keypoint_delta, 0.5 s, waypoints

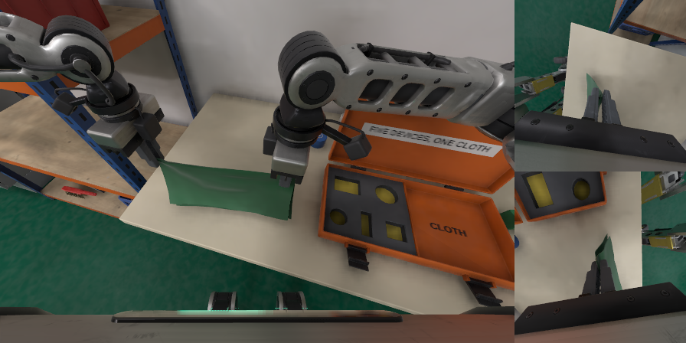R 56 311 209, 0 100 0, -26 0 -97, 4. L -218 311 261, 0 100 0, 26 0 97, 8. Base. Head 0 54. Camera 465, 0 81 59, 100 0 0

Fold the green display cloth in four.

R524565588501501502498500494 L523566587499500494501500503 B500500500
